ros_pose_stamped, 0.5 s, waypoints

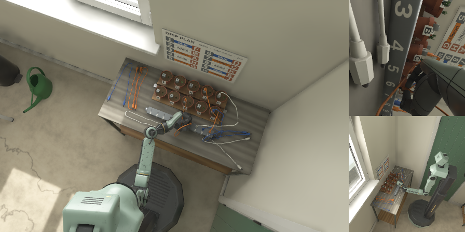R 564 -115 57, 14 -92 -36, 99 10 11, 0, tips 22 41 129, 25 67 131, 8 54 76, -14 52 68. Base. Camera 231 -148 1519, 22 10 -97, 38 -92 0
pose: {position: {x: 0.5643, y: -0.1149, z: 0.0575}, orientation: {x: 0.575, y: 0.590, z: -0.343, w: 0.451}}
gripper: {position: 0.0002}
thumb: {thumb_x: 0.0217, thumb_y: 0.0412, thumb_z: 0.1287}
index: {index_x: 0.0249, index_y: 0.0671, index_z: 0.1313}
middle: {middle_x: 0.0084, middle_y: 0.0540, middle_z: 0.0758}
ring: {ring_x: -0.0136, ring_y: 0.0520, ring_z: 0.0676}
base: {forward: 0.0000, left: 0.0000, turn_left: 0.000}

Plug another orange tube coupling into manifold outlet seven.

pose: {position: {x: 0.5645, y: -0.1150, z: 0.0566}, orientation: {x: 0.572, y: 0.590, z: -0.347, w: 0.452}}
gripper: {position: 0.0000}
thumb: {thumb_x: 0.0236, thumb_y: 0.0502, thumb_z: 0.1247}
index: {index_x: 0.0267, index_y: 0.0580, index_z: 0.1262}
middle: {middle_x: 0.0084, middle_y: 0.0545, middle_z: 0.0761}
ring: {ring_x: -0.0136, ring_y: 0.0520, ring_z: 0.0677}
base: {forward: 0.0000, left: 0.0000, turn_left: -0.001}
